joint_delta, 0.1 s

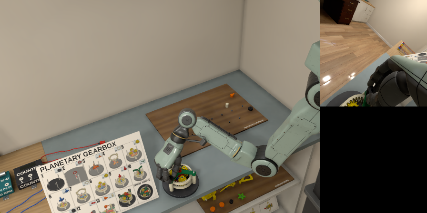R joints -49 15 104 34 -99 -54, 308 453 102, 0 1 -100, -42 91 1, 15, tips 19 39 149, 31 73 150, 8 72 150, -13 51 67. Torso joints 668. Base. Camera -620 694 1271, 75 -18 -64, -30 -95 -8

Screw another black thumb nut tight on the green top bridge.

R490477533462537580485t503519494i498490497m500492497r500500500 B500500500
